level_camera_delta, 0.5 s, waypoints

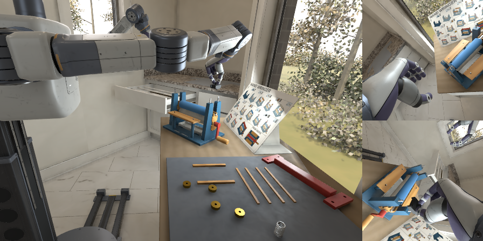R 160 123 851, 24 92 30, -74 -3 67, 0, tips 15 35 124, 17 55 125, 7 45 63, -10 42 56, -22 42 51. L -131 39 1072, 0 100 0, -88 0 -47, 42, tips 15 -18 125, 21 -75 125, 4 -76 125, -12 -76 122, -27 -78 109. Base. Camera 1258, 2 35 94, 100 -4 0

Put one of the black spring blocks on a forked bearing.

R505535530500501500499t501508497i501492497m500500500r500500500l500500500 L500500500500500500501t500501500i500501501r500500500 B500500500
